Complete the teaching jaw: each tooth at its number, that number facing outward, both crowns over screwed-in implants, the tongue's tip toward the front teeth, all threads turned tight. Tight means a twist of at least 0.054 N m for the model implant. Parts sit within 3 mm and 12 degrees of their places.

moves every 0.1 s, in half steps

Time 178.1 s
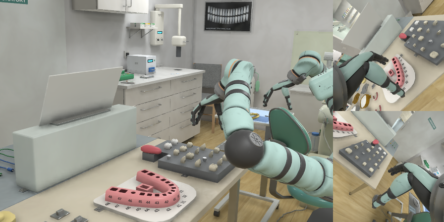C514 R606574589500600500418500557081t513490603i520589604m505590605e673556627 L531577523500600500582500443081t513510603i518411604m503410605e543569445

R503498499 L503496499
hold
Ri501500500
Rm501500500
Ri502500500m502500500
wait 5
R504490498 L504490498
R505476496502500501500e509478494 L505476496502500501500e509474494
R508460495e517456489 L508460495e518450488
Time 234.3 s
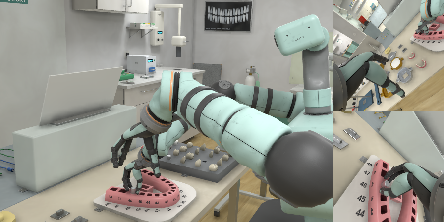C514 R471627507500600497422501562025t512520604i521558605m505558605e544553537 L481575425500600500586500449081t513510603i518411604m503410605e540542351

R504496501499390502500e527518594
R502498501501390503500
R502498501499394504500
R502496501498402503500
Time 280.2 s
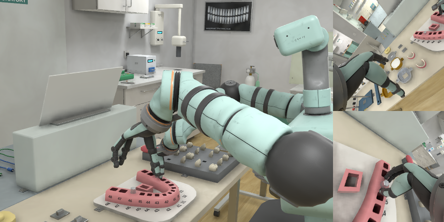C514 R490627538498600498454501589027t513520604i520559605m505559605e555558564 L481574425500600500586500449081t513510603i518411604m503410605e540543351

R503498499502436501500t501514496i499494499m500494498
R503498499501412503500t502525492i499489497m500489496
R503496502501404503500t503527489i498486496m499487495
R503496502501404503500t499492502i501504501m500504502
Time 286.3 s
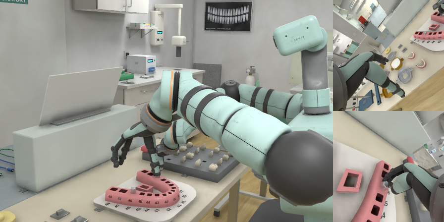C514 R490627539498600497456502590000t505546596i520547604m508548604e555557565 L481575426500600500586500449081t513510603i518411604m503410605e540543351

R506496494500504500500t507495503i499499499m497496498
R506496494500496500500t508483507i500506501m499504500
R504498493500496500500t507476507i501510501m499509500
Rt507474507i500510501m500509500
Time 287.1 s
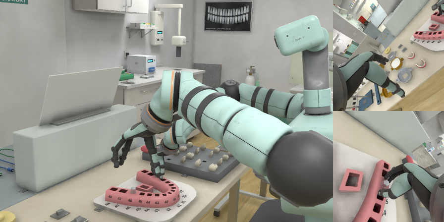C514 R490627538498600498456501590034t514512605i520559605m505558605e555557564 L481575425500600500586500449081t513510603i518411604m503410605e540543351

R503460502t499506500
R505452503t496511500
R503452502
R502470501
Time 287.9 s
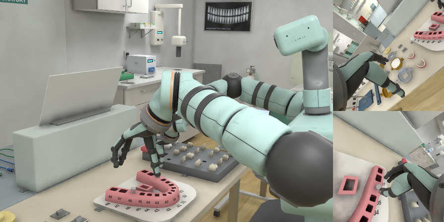C514 R490617538498600498457501590027t513520605i520559605m505558606e556551564 L481575425500600500586500449081t513510603i518411604m503410605e540543351

Rt500497500i499505501m500496497
Rt500487501i498515502m499485487
R503496499t500477500i495524500m499480473
Rt500473498i494525497m500483465
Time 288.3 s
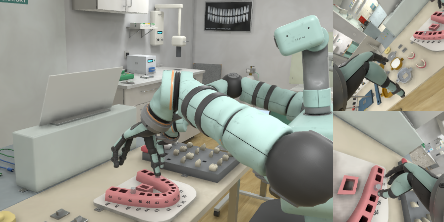C514 R490617538498600498457501590037t513509606i518572607m504545593e556551564 L481574425500600500586500449081t513510603i518411604m503410605e540543351

Rm501492470
hold
hold
Ri499501500m500500497
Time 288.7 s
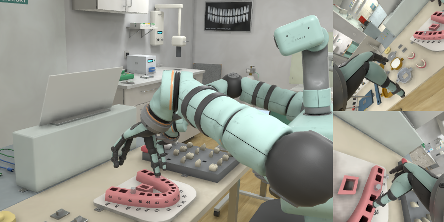C514 R490617538498600498457501590060t512490603i513589604m505537564e556551564 L481574425500600500586500449081t513510603i518411604m503410605e540543351

R505496503t500507501i499492501
R508484517t500513502i499486502
R513474535t500516501i500484501
R522476558500492500500t500513500i500487500
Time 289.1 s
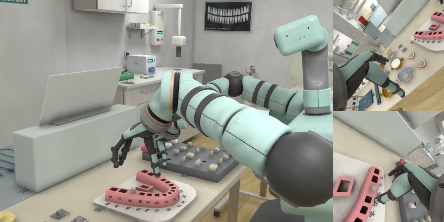C514 R491614542498600498457501590044t513500605i512577605m505537562e559549567 L481575425500600500586500449081t513510603i518411604m503410605e540543351

R529482579500486500500t500511500i500489500
R532488593500482500500t500506500i500495500
R534492598503480499500t500503500i500499500
R536496598503478499500t501512499i501490499m500500499
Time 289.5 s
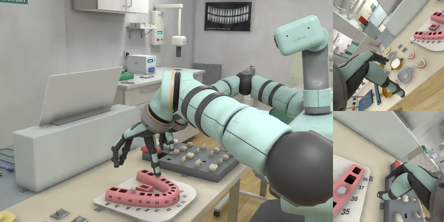C514 R498612561499600498445501584029t513510605i513568605m505537562e574550581 L481574426500600500586500449081t513510603i518411604m503410605e540543351

R535498597500478500500t500501500i500498500m500499500
R535498597500478500500t500505500i500493500
R535498600503478499500t500498500i500503500m500500501
R535496600503478499500t500499500i500502500
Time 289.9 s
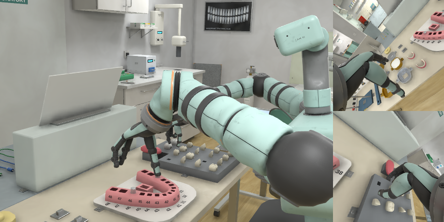C514 R505612583499600499432500573022t513515604i513562605m505536562e592554591 L481574425500600500586500449081t513510603i518411604m503410605e540543351

R534498598500478500500
R534500598502478501500
R534504594502480501500
R530514582503482499500e532506506
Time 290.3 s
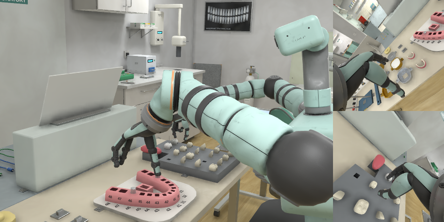C514 R512613605500600499421500561024t513514604i513565605m505537563e605556595 L481574426500600500586500449081t513510603i518411604m503410605e540543351

R524524569503484499500
R516532544500488500500
R508532520500492500500
R505518508
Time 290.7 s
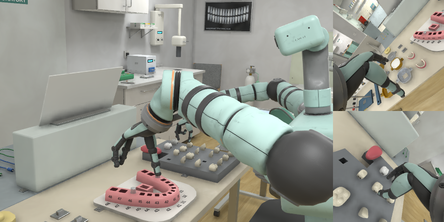C514 R516620615500600500415500553024t513514604i513565605m505537563e608559596 L481574426500600500586500449081t513510603i518411604m503410605e540543351

hold
hold
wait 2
R501498498
R499498497
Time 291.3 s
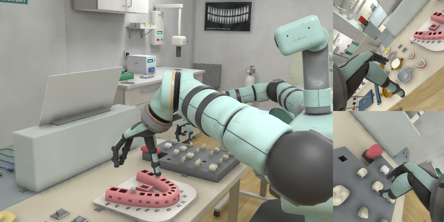C514 R516620616500600500415500553024t513514604i513565605m505537563e608560596 L481574426500600500586500449081t513510603i518411604m503410605e540543351

R501496496
hold
R501496498
hold
R503500499
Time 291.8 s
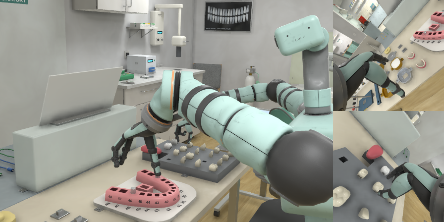C514 R515620615500600500415500553024t513514604i513565605m505537563e608559596 L481574426500600500586500449081t513510603i518411604m503410605e540543351

R503510499
R503524499
R503528499
R503526499t500502500i500498500
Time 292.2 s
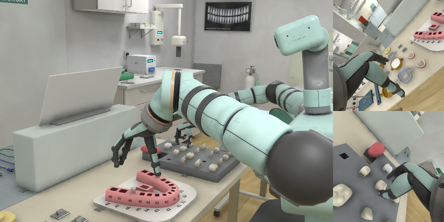C514 R516625615500600500415500553024t513514604i513565605m505537563e607562596 L481574426500600500586500449081t513510603i518411604m503410605e540543351

R501520498t500508500i500493500
R501514498t500505500
R503508499t500505499m500500499
R503502499t500501500i500499500
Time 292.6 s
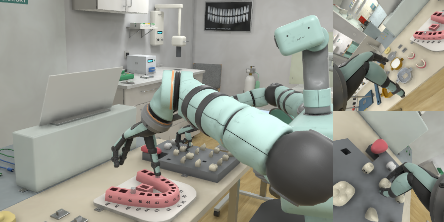C514 R516629615500600500415500553016t513519604i513559605m505537563e607564596 L481574426500600500586500449081t513510603i518411604m503410605e540543351

Rt500503500i500496500
hold
Rt500504500i500498500m500500501
Rt500504499i500495499
Rt501511497i501489497m500500498
R503478499t501517495i502482494
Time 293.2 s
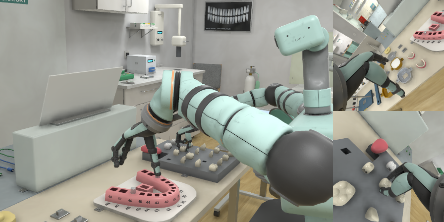C514 R516629615500600500415500553013t513522604i513557605m505537561e607564596 L481574426500600500586500449081t513510603i518411604m503410605e540543351

R501454498
R499436494500494500500t501517495m500500497
R496428488500488500500i503483495
R489434473500478500500m500500497
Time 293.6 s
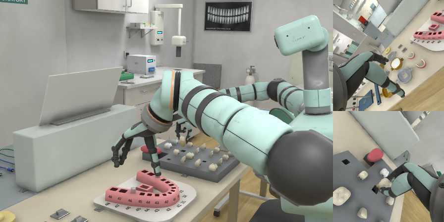C514 R515615613500600500412500547012t513522604i513556605m505537558e608559596 L482574426500600500586500449081t513510603i518411604m503410605e540543351

R479448460500468500500m500500497
R471462450500466500500
R470474444500466500500
R469480441499464502500m500500498
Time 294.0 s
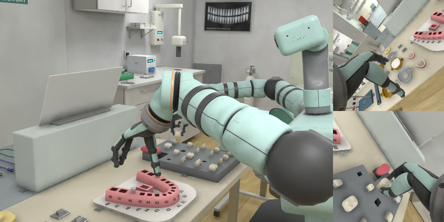C514 R508608602500600501403500522012t513522604i513556605m505537556e605557595 L481574426500600500586500449081t513510603i518411604m503410605e540543351

R468484439499464502500e466500494
R468488439500466500500
R467492438500466500500m500501498
R467496438500464500500
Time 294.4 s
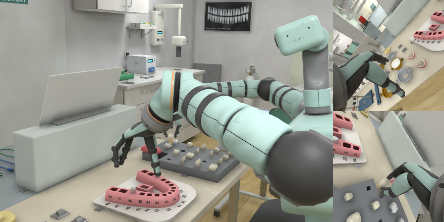C514 R500607589500600501400500495012t513522604i513556605m505537553e598558594 L481574426500600500586500449081t513510603i518411604m503410605e540543351

R467496440498464499500
R467496440497466501500
R468498439499466502500
R468498439500464500500
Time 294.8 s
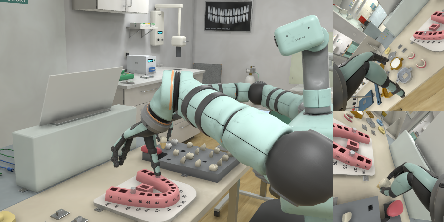C514 R492607575500600500405500468013t513522604i513556605m505538553e588561591 L481574426500600500586500449081t513510603i518411604m503410605e540543351

R468498439500464500500
R468496439501466503500
R468498439501466503500
R467500440500466500500
